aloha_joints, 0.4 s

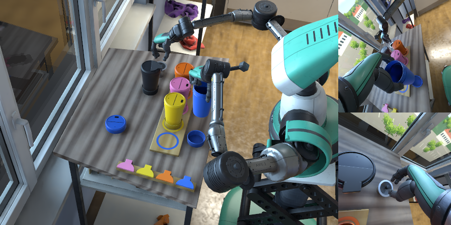R joints 113 60 -104 93 64 -65 61, 633 -336 105, 0 0 -100, 93 -36 0, 24, tips 15 27 124, 24 66 125, 6 66 126, -10 40 66, -21 39 59. L joints 122 46 -79 120 104 -69 19, 398 5 275, 0 0 -100, -49 87 0, 66, tips 17 -7 124, 23 -89 125, 5 -89 125, -10 -43 56, -22 -42 51. Torso joints 182. Base. Camera 312 1131 1333, 12 -68 -72, -97 -23 5
[2.133, 0.795, -1.378, 2.101, 1.819, -1.201, 0.340, 0.69, 0.017, -0.007, 0.124, 0.023, -0.089, 0.125, 0.005, -0.089, 0.125, -0.010, -0.043, 0.056, -0.022, -0.042, 0.051, 1.974, 1.053, -1.808, 1.621, 1.115, -1.136, 1.059, 0.25, 0.015, 0.027, 0.124, 0.024, 0.066, 0.125, 0.006, 0.066, 0.126, -0.010, 0.040, 0.066, -0.021, 0.039, 0.059, 0.182, 0.000, 0.000, 0.000]

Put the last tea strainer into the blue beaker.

[2.009, 0.853, -1.487, 2.231, 1.619, -1.067, 0.385, 0.54, 0.021, -0.061, 0.107, 0.022, -0.060, 0.121, 0.005, -0.062, 0.119, -0.011, -0.043, 0.056, -0.021, -0.041, 0.051, 1.974, 1.052, -1.807, 1.616, 1.117, -1.136, 1.056, 0.25, 0.015, 0.027, 0.125, 0.024, 0.066, 0.126, 0.006, 0.066, 0.126, -0.010, 0.040, 0.066, -0.021, 0.040, 0.059, 0.182, 0.000, 0.000, 0.000]
